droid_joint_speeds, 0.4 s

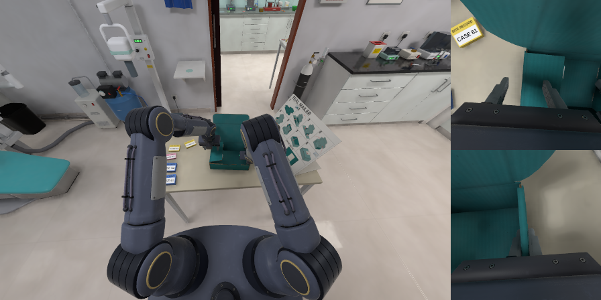R joints -29 71 -36 95 -33 -8 53, 598 -140 24, 52 -2 -85, -5 -100 0, 9. L joints -14 59 -4 78 -31 36 32, 608 82 102, 25 -2 -97, -4 -100 0, 64. Torso joints 584. Base. Head 0 52. Camera 48 0 791, 62 0 -78, 0 -100 0

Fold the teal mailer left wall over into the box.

[0.00, 0.00, 0.00, 0.00, 0.00, 0.00, 0.00, 1.00, -0.54, 0.32, -0.85, 0.42, -0.26, -1.24, 0.76, 0.41, 0.000, 0.000, 0.000, 0.000, 0.00, 0.00]
